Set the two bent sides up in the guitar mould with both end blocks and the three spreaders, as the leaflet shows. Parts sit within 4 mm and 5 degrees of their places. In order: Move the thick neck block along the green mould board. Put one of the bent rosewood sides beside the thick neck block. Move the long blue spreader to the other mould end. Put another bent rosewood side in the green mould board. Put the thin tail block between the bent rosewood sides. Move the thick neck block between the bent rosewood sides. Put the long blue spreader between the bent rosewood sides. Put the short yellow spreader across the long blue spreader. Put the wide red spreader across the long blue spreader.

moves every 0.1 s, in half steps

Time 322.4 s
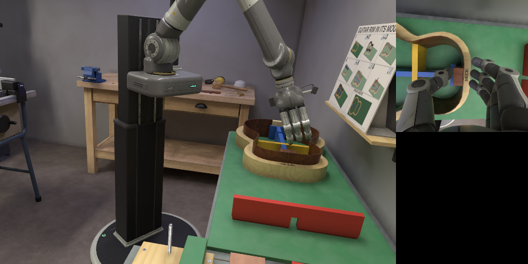C519 R593580500536593488483494402037t500469676i530529678m500530679r470529678e512442541

R454500402499500496500
R454500402499500496500
R453500398499500496500
R453500401499500496500
R454500402499500496500
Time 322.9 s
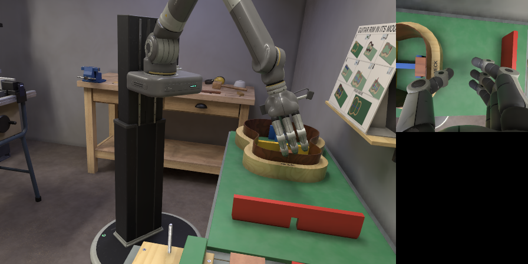C519 R581580473539591487483493402037t500469676i530529678m500530679r470529678e500445523

R455498401499498496500
R454500402499498496500
R453502401498500497500
R453506401498500497500
R455514404499500496500
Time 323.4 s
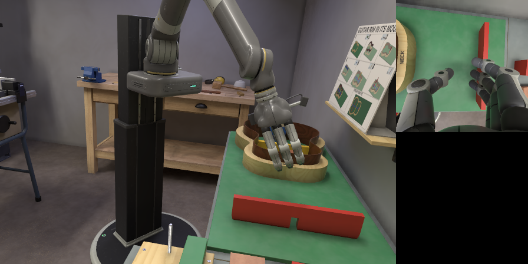C519 R568580445542590486484493402037t500469676i530529678m500530679r470529678e489453509

R458524411
R463528421e475546454
R473524440e481538464
R483516460e489526478
R493508480
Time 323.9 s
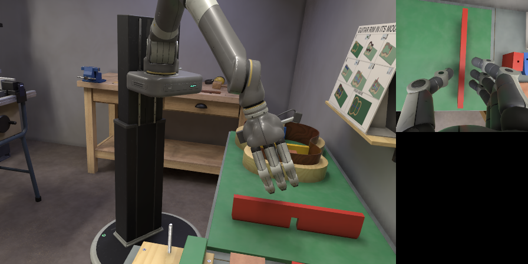C519 R560587426543589487484493402037t500469676i530529678m500530679r470529678e483464498

hold
hold
hold
hold
R498514501t500505500i500495500m500494500r500495500
